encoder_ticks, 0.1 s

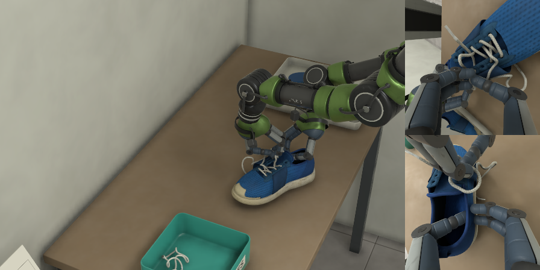R joints -11 8 57 56 -81 12, 485 15 55, 37 55 -75, 83 -56 -1, 1, tips 0 -11 128, 12 5 130, -12 8 131. L joints -14 19 60 0 -68 -148, 508 62 92, -46 -24 -85, 84 20 -51, 0, tips 0 6 130, 12 -4 131, -12 -6 132. Torso joints 822. Base. Camera 23 1438 1213, 37 -72 -59, -89 -45 -1
1924,2144,2696,2682,1122,2189,1,0,-11,128,12,5,130,-12,8,131,1885,2264,2729,2053,1276,359,0,0,6,130,12,-4,131,-12,-6,132,822,0,0,2048

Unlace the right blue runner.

1926,2142,2683,2682,1133,2164,0,0,4,118,12,-5,124,-12,-6,122,1891,2272,2747,2054,1251,353,0,0,0,126,12,0,128,-12,1,128,822,0,0,2048
